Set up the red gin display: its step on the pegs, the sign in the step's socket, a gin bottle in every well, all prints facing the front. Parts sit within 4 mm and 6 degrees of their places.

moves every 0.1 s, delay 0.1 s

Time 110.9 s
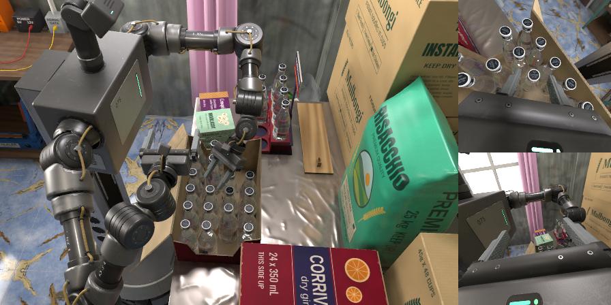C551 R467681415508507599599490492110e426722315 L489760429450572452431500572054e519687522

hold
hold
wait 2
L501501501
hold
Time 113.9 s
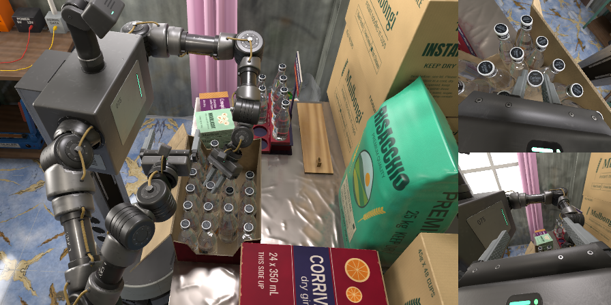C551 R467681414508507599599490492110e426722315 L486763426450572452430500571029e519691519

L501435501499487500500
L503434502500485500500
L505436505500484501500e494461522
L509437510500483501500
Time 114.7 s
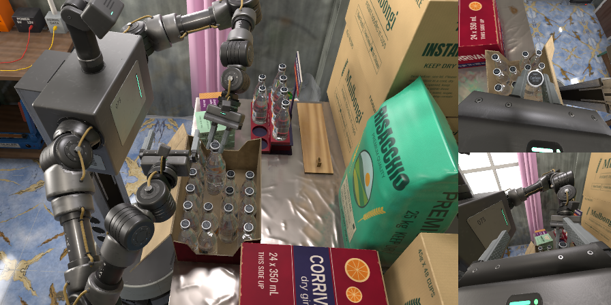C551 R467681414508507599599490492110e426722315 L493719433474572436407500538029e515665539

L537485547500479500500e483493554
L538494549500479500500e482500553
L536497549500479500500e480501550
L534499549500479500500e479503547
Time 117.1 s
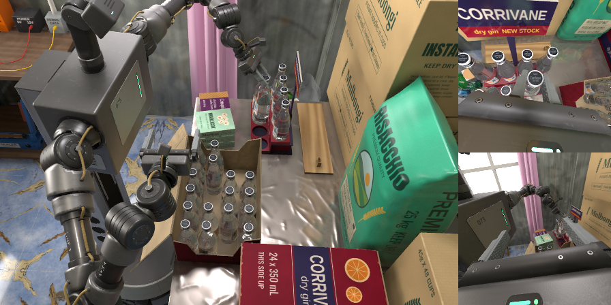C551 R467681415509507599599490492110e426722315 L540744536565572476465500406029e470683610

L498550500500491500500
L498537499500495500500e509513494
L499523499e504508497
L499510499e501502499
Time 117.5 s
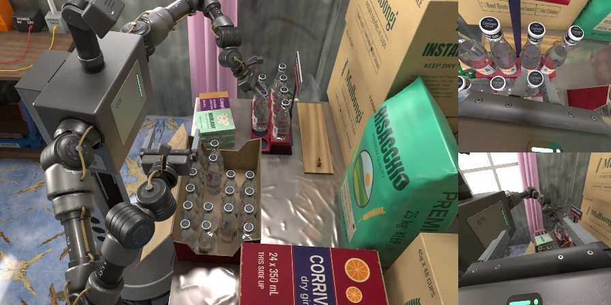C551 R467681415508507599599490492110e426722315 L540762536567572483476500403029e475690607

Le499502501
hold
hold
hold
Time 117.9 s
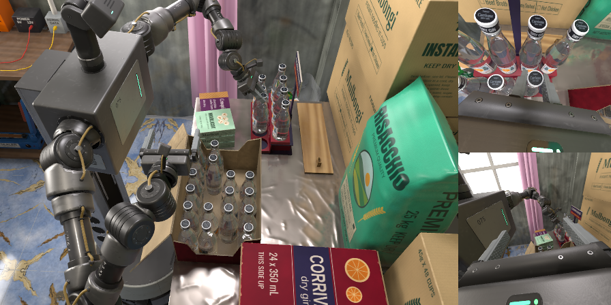C551 R467681415508507599599490492110e426722315 L540764536567572483476500403029e476691606

hold
hold
L499497499
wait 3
L498499499
L498501499500499499500
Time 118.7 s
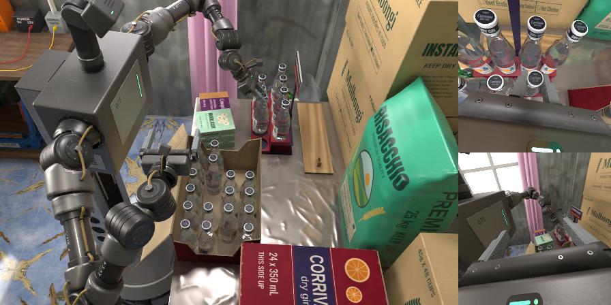C551 R467681415508507599599490492110e426722315 L540763536567572483476500403029e476691606

L498503499
L499504500
L499505500
L499505500
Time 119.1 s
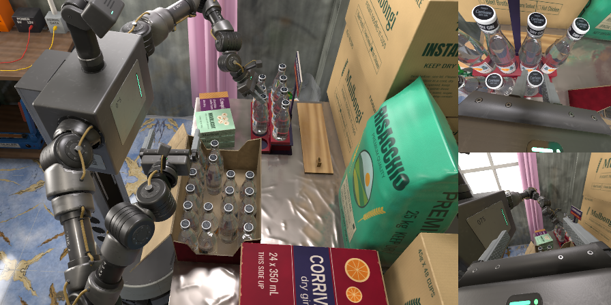C551 R467681415508507599599490492110e426722315 L540765536568572484476500403029e476691606

L499505500
L499504499
L499505499
L499505500
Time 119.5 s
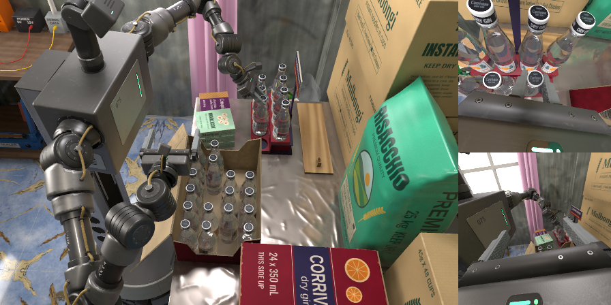C551 R467681415508507599599490492110e426722315 L540767536568572484476500403029e476693606

L499505500
L499504500
L499502500
L499501500
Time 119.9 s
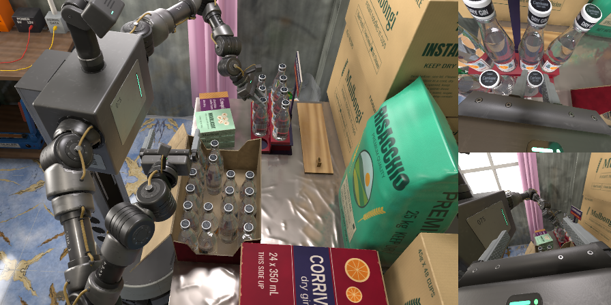C551 R467681415508507599599490492110e426722315 L540770536568572484476500403029e476694606

hold
hold
L500499500
hold
hold
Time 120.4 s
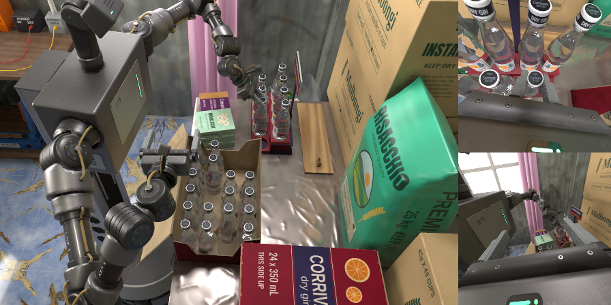C551 R467681415508507599599490492110e426722315 L540770536568572484476500403029e476694606

hold
L499498500
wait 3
L500500500500500500525
hold
hold
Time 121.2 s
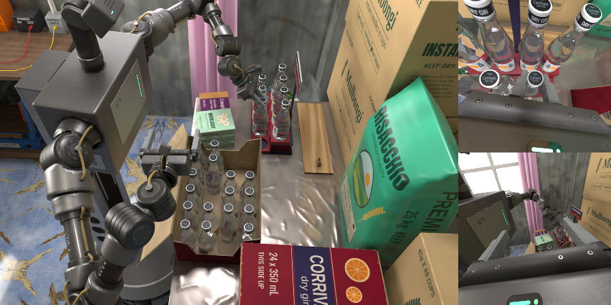C551 R467681415508507599599490492110e426722315 L540770536568572484476500403029e476694606

hold
L500500500
hold
L500499500
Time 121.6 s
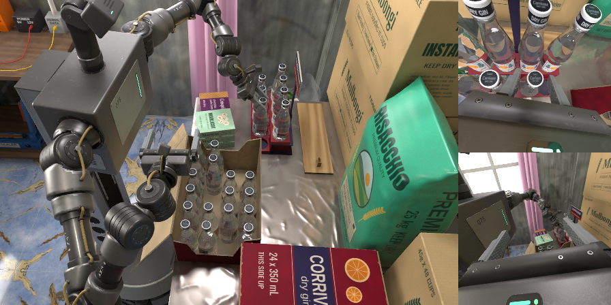C551 R467681415508507599599490492110e426722315 L540770536568572484476500403054e476694606

L499493500
L499485498
L499472493500502500500
L499464485500504500500
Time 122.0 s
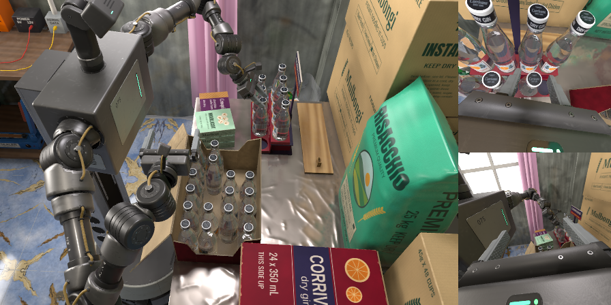C551 R467681415508507599599490492110e426722315 L540766535568572484476500403054e476693606

L499466469501507500500
L498476454501510501500
L495488442501513501500e543484465
L493494439501515501500
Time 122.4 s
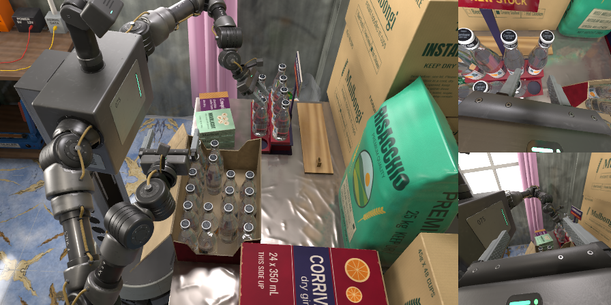C551 R467681415508507599599490492110e426722315 L539755523566572477467501406054e483687601

L489496438501516501500
L486497439501517502500
L482497440501518502500
L479497441501518501500e528493459
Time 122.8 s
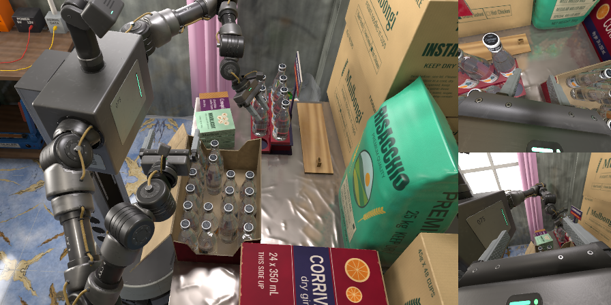C551 R467681415508507599599490492110e426722315 L535754500558573465448501415054e498683587

L475497443501518501500e525493459
L473497444501518501500e523495458
L470497445501519502500e521496458
L467497446500518501500e519495456
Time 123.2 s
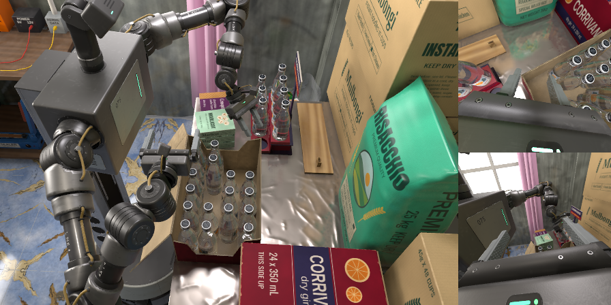C551 R467681414508507599599490492110e426722315 L525753478548575454429502429054e508681571

L466496448500517501500
L464497449500517501500
L464500450501516501500
L465505453501514501500
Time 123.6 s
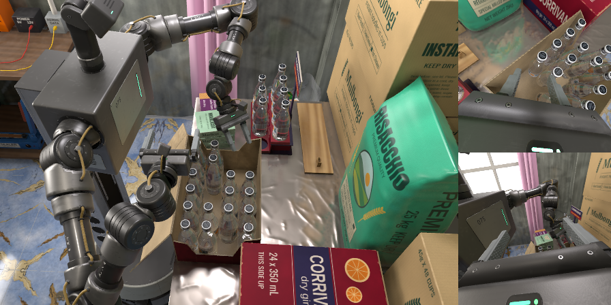C551 R467681415508507599599490492110e426722315 L513752459535576445415501447054e515679553

L475513463501511501500
L487521474500508501500e505522479
L497520486
L501515494
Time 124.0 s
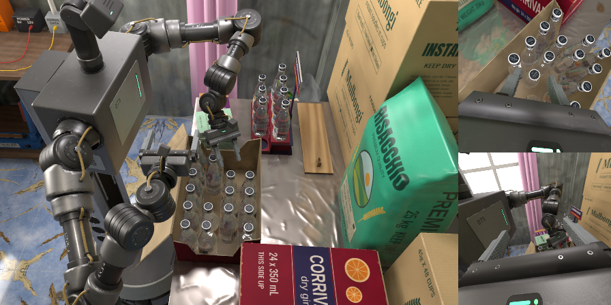C551 R467681414508507599599490492110e426722315 L504757446527577442409501459054e518683537

L501507498500501500500
hold
L499500500
hold
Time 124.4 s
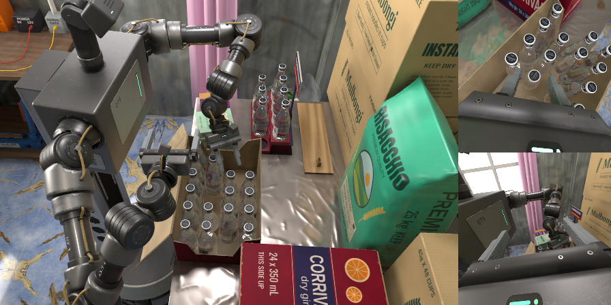C551 R467681415508507599599490492110e426722315 L504760445526577442408501460054e518687537

hold
hold
hold
hold
hold
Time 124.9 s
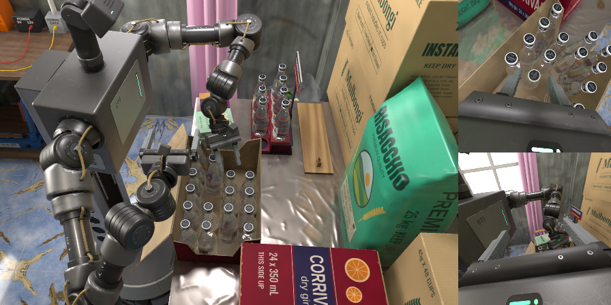C551 R467681415508507599599490492110e426722315 L504760445526577442408501460054e518687537

hold
hold
L500501501
hold
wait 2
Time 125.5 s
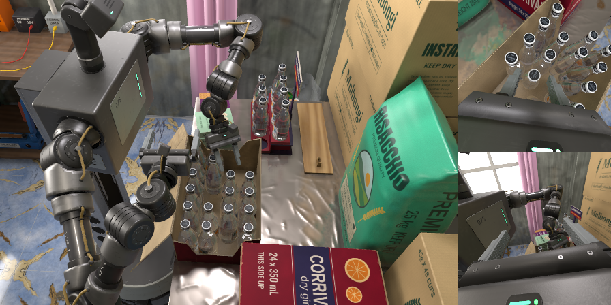C551 R467681414508507599599490492110e426722315 L504760445526577442408501460054e518687537

L501507498
L502515496499500501497
L502523494
L503524493
L502520493500500500495
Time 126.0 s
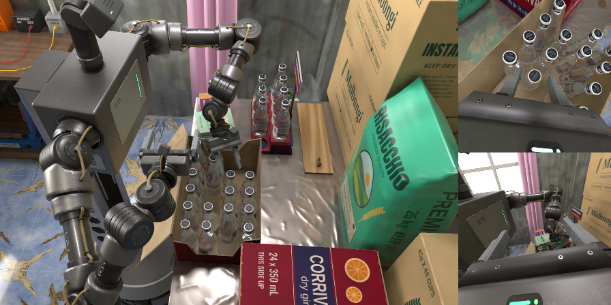C551 R467681414508507599599490492110e426722315 L505765444525577441408500460052e518693538

L502515494
hold
L500504499
hold
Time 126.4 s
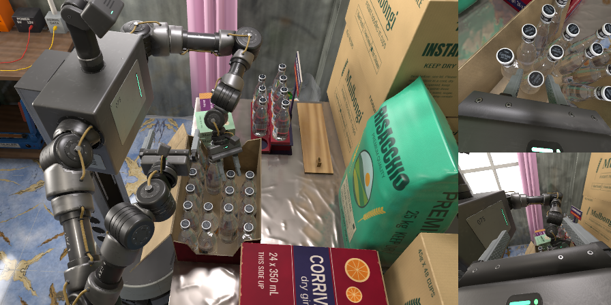C551 R467681414508507599599490492110e426722315 L506771441525577441408500460047e518700537

L500500500500500500460
L500499500500500500460
L500499500500500500468
hold
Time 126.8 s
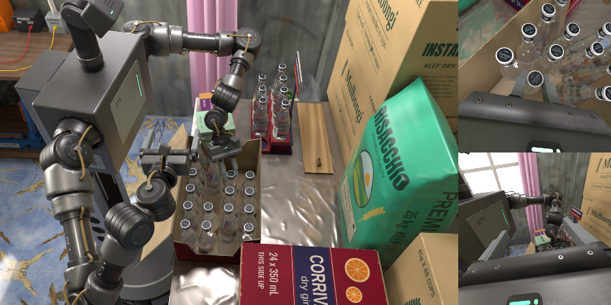C551 R467681415508507599599490492110e426722315 L506771441525577441408500460029e518700536

hold
hold
hold
L500491500
L500480500
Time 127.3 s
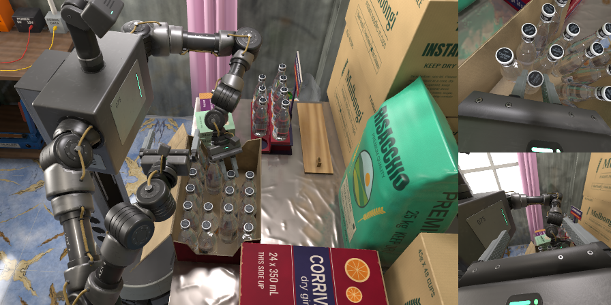C551 R467681414508507599599490492110e426722315 L506771441525577441408499460029e518700537

L500463500
L499449501e502449495
L499440501e499440495
L499437501e495438498
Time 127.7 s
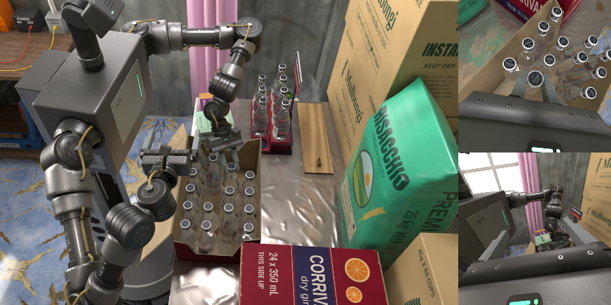C551 R467681414508507599599490492110e426722315 L506757441525577441408499460029e519689535

L500437503e491441504
L502437507e487442513
L504440515e484450525
L506443524e481458537
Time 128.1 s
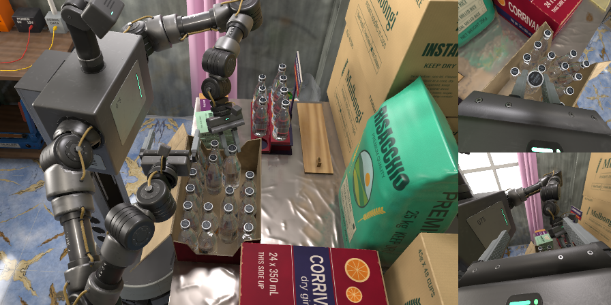C551 R467681414508507599599490492110e426722315 L506735443525577441408499460029e516667536

L509451535e480471550
L513459544e477482559
L516470552e476495566
L517480555e474506567
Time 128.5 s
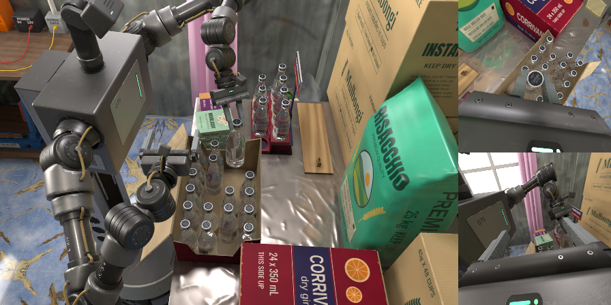C551 R467681414508507599599490492110e426722315 L510717456525577441408499460029e508654553

L517489558e472514567
L517495558e470520563
L518498559e466520560
L518499559e464522556
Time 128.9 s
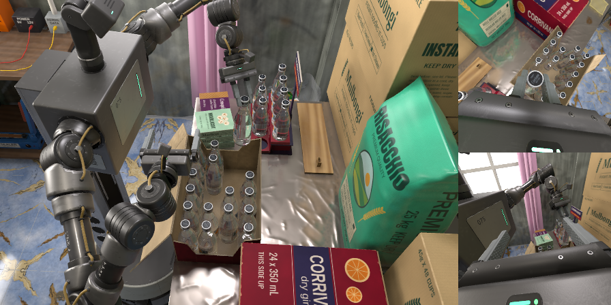C551 R467681415508507599599490492110e426722315 L517714478525577441408499460029e498658577

L518500559500501500500e463522549
L518503558e464523543
L519511556e466523537
L519521551
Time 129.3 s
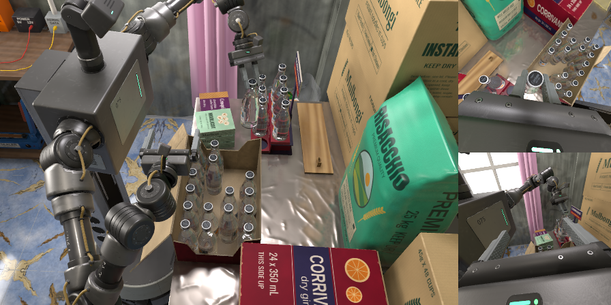C551 R467681415508507599599490492110e426722315 L524715500524577441408499461029e485667596

L519534543
L518544532
L515553520
L513557510
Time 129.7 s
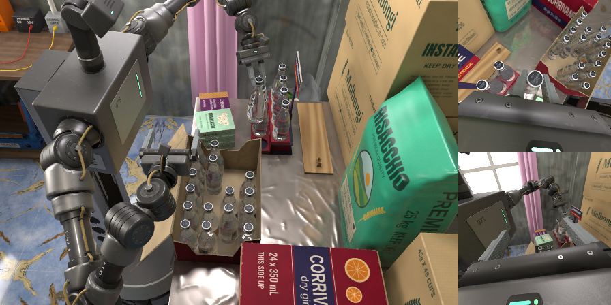C551 R467681415508507599599490492110e426722315 L531728515524577441408499461029e477676605

L511559504
L511557500e509519496
L509554499e511517495
L508546499e510515493
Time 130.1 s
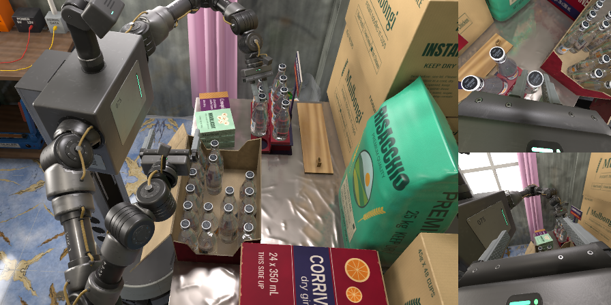C551 R467681415509507599599490492110e426722315 L536751516524577441408499461029e478685605

Re499500500 L505533499e507512495
L503521499e505508496
L501509499
hold
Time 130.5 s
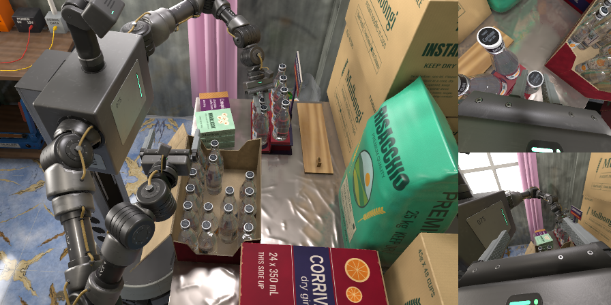C551 R467681415508507599599490492110e426722315 L538764516524577441408499461029e482690602

hold
hold
L499497500499500499500
hold
L499499500
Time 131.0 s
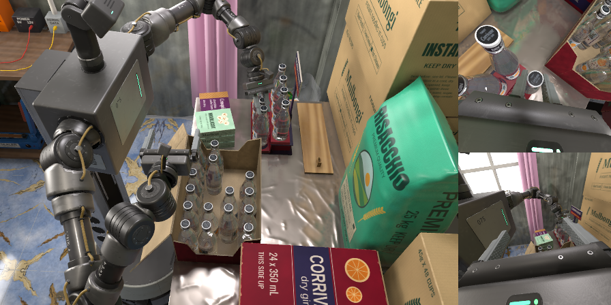C551 R467681415508507599599490492110e426722315 L538764516525577441408500461029e482690602

L499502499
L499504499
L500505499
L500505499
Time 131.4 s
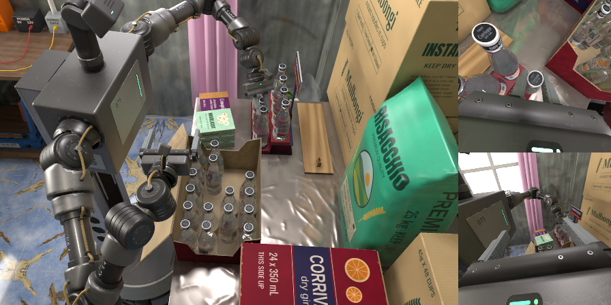C551 R467681415508507599599490492110e426722315 L538765516525576440408500461029e482691602

L500504500
L499504500
L499504500
L499505500
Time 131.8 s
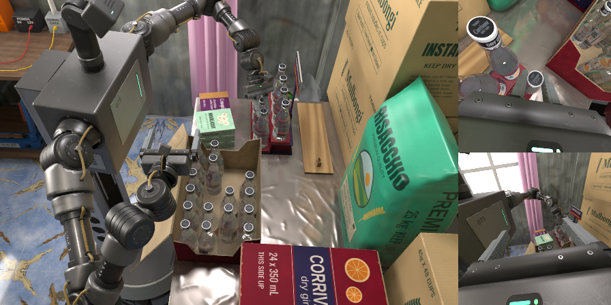C551 R467681415508507599599490492110e426722315 L538768516525576440408500461029e482692602

L499505500
L499504500
L499502500
hold
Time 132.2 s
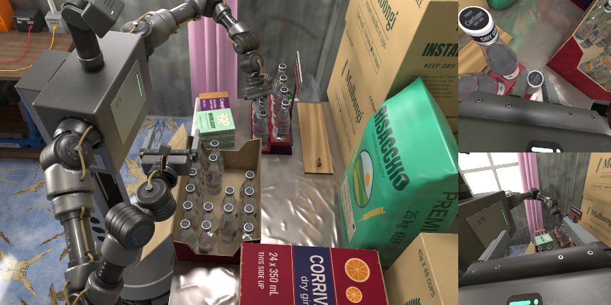C551 R467681415508507599599490492110e426722315 L538770516525576440408500461029e483693601

hold
hold
L500499500
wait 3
L500500500500500500525
hold
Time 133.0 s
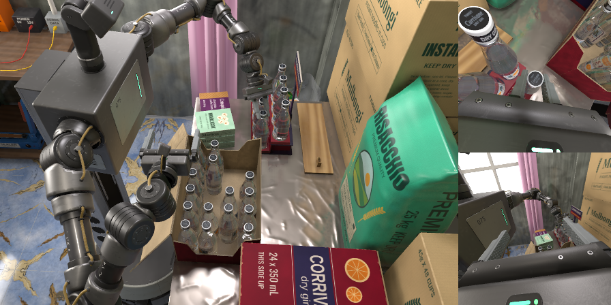C551 R467681415508507599599490492110e426722315 L538770516525576440408500461029e483693601

hold
hold
L499499501
L498493503
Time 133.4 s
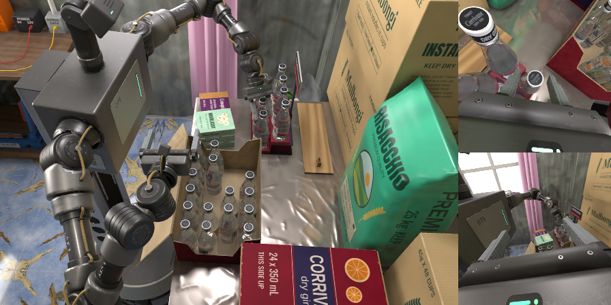C551 R467681415508507599599490492110e426722315 L538770516525576440408500461054e483693601

L497483506500501500505
L495468512
L492456517500500500515
L490447523
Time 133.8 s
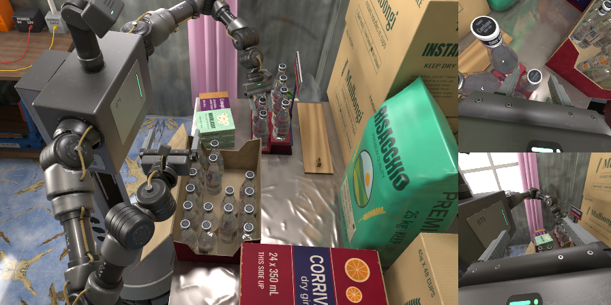C551 R467681415508507599599490492110e426722315 L537765518524576440408500462059e480691603

L489445525500500501507
L489448526
L491454524
L492466518
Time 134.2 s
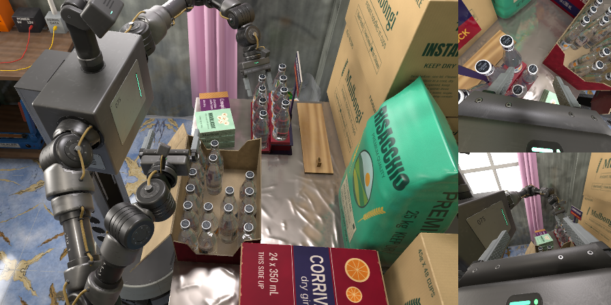C551 R467681415508507599599490492110e426722315 L533745527525576440408500461080e470685610

L495477511
L497488505
hold
hold
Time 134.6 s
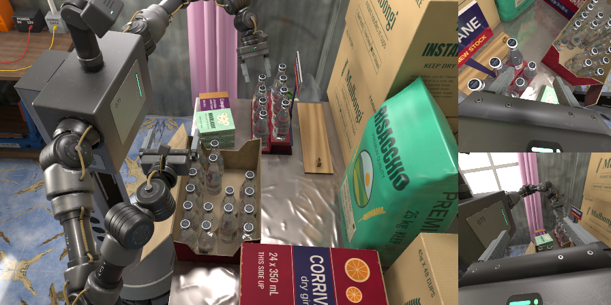C551 R467681415508507599599490492110e426722315 L531735532524576440408499461080e465683612

hold
hold
hold
hold
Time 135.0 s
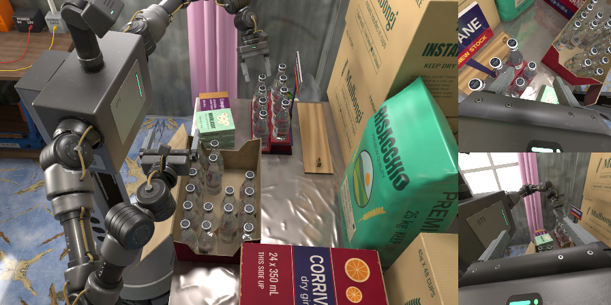C551 R467681415508507599599490492110e426722315 L531734532524577440408499462080e465683612

hold
hold
hold
hold
